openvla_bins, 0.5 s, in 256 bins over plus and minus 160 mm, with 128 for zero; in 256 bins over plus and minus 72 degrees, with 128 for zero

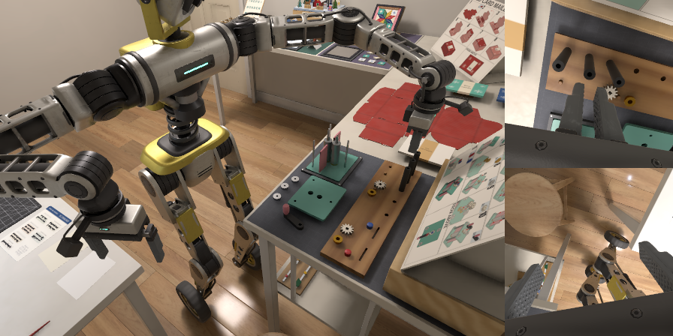R -241 169 633, 8 76 65, -99 -2 14, 110. L 450 -60 889, 7 76 65, -57 56 -60, 13. Base. Camera 715, -8 -76 -65

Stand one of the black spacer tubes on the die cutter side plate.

128 128 128 128 128 128 255 133 139 136 128 130 130 30 128 128 128
